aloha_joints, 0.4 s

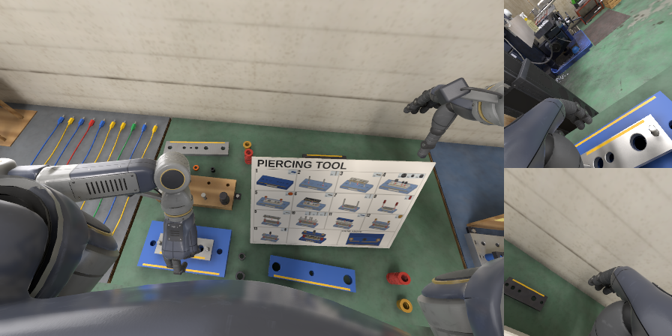R joints 70 64 -54 120 59 -101 27, 432 -300 326, 0 0 -100, 100 0 0, 96, tips 15 -12 123, 21 106 124, 4 106 125, -13 107 122, -28 104 102. L joints 68 65 -125 124 85 -91 -111, 154 195 104, 0 -1 -100, 100 8 0, 72, tips 15 -2 124, 24 -90 125, 7 -90 126, -10 -41 60, -22 -40 55. Torso joints 711. Base. Head 8 62. Camera 96 9 693, 46 7 -88, 14 -99 0
[1.184, 1.140, -2.174, 2.167, 1.479, -1.581, -1.933, 0.75, 0.015, -0.002, 0.124, 0.024, -0.090, 0.125, 0.007, -0.090, 0.126, -0.010, -0.041, 0.060, -0.022, -0.040, 0.055, 1.221, 1.110, -0.942, 2.091, 1.021, -1.762, 0.472, 1.00, 0.015, -0.012, 0.123, 0.021, 0.106, 0.124, 0.004, 0.106, 0.125, -0.013, 0.107, 0.122, -0.028, 0.104, 0.102, 0.711, 0.000, 0.000, 0.000, 0.139, 1.081]

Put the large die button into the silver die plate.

[0.977, 0.910, -2.115, 2.237, 1.369, -1.489, -1.380, 0.74, 0.015, -0.003, 0.125, 0.023, -0.090, 0.125, 0.007, -0.090, 0.126, -0.010, -0.041, 0.064, -0.022, -0.040, 0.058, 1.221, 1.111, -0.941, 2.091, 1.022, -1.763, 0.472, 1.00, 0.015, -0.012, 0.123, 0.021, 0.106, 0.124, 0.004, 0.106, 0.125, -0.013, 0.107, 0.122, -0.028, 0.104, 0.102, 0.711, 0.000, 0.000, 0.000, 0.139, 1.080]
